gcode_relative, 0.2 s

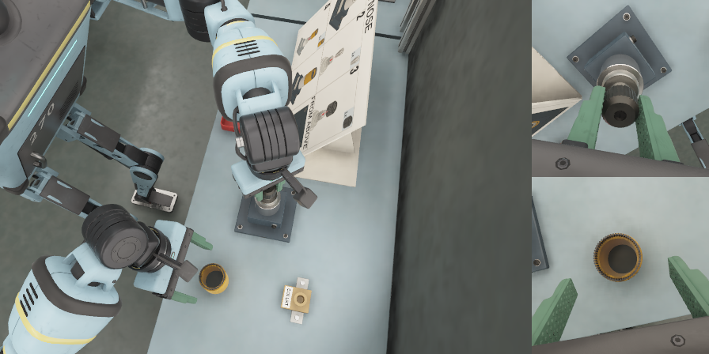R 501 -225 88, 43 3 -90, 7 -100 0, 88. L 581 -49 137, 0 0 -100, -70 -71 0, 30. Camera 653 -293 810, -11 37 -92, 95 30 0

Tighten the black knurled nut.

T2 G91 G1 X0.0 Y0.0 Z0.0 A0.1 B-0.2 C-23.2 S20.6
